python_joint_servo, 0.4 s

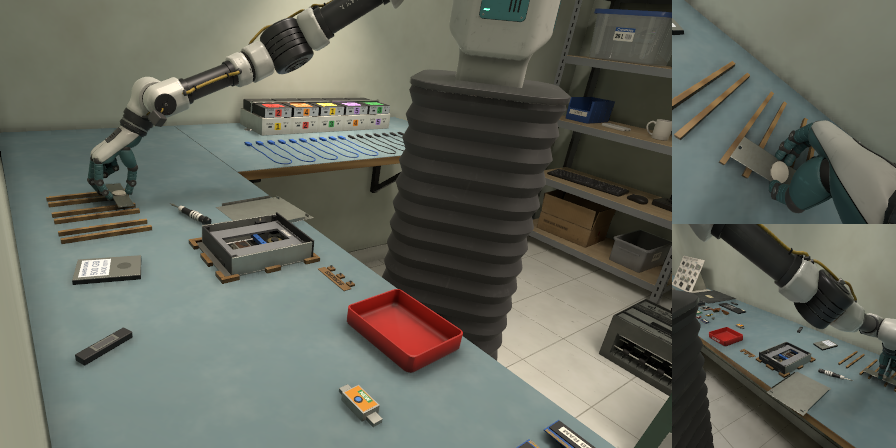R joints 6 53 44 58 -37 1, 305 -734 828, -6 6 -100, 78 -62 -9, 26, tips 15 27 124, 24 68 126, 6 68 125, -10 42 56, -22 42 51. Torso joints 456. Base. Camera 1129 -10 1226, -89 -24 -40, -30 95 9
arm.servo_j([0.106, 0.932, 0.772, 1.010, -0.649, 0.025])
arm.gripper.move(0.026)
arm.move_thumb(0.015, 0.027, 0.124)
arm.move_index(0.024, 0.068, 0.126)
arm.move_middle(0.006, 0.068, 0.125)
arm.move_ring(-0.010, 0.042, 0.056)
arm.move_little(-0.022, 0.042, 0.051)
torso.move(0.456)
base.move(0.000, 0.000, 0.000)

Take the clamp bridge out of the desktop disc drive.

arm.servo_j([0.128, 0.917, 0.745, 0.997, -0.643, 0.005])
arm.gripper.move(0.011)
arm.move_thumb(0.016, 0.037, 0.122)
arm.move_index(0.023, 0.063, 0.124)
arm.move_middle(0.006, 0.062, 0.123)
arm.move_ring(-0.010, 0.043, 0.056)
